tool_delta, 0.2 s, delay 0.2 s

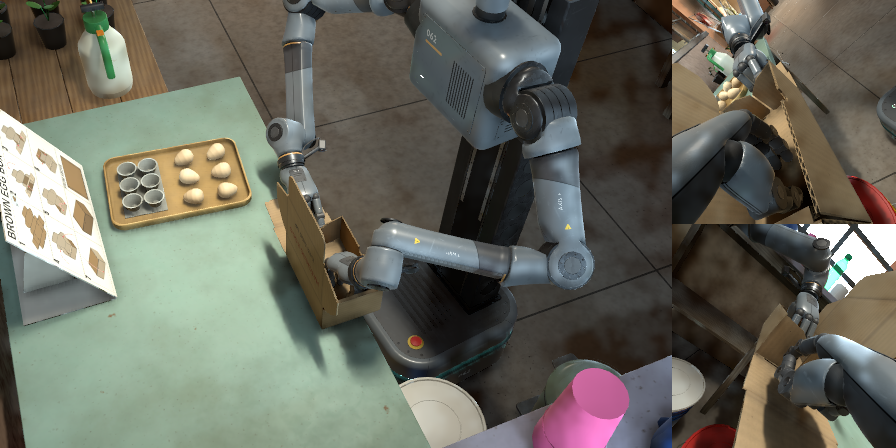R -3 1295 1091, 12 89 -44, 26 -46 -85, 0, tips 36 77 95, 29 109 121, 6 40 64, -13 38 59. L 71 1279 896, -13 99 -5, 51 2 -86, 31, tips 17 -23 124, 26 -70 125, 6 -70 125, -15 -71 121. Base. Camera 2080, 3 76 64, 100 -4 0

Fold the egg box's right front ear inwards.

R518541527500505489500t500500500i500502499m500500500r500500500 L503501517500501500502t503497499i501489501m500499500r500500500 B500500500
